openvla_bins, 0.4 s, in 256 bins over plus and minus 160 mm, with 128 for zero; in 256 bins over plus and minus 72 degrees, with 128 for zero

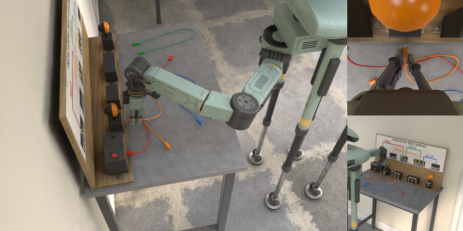R -146 11 1372, -11 65 75, -18 -76 63, 12. Base. Camera 1963, -3 -63 -78

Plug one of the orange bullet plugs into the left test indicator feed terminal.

122 130 127 128 128 128 0 128 128 128
